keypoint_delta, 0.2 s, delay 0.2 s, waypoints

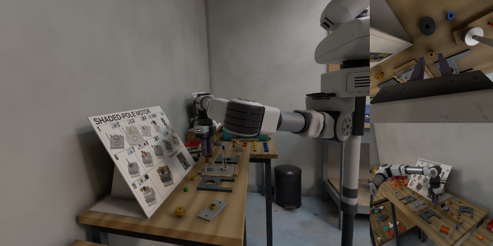R 78 255 901, 0 100 0, 54 0 84, 33. Base. Camera 304, -1 13 99, 100 7 0

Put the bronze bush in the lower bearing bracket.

R500516500501500500499500500 B500500500
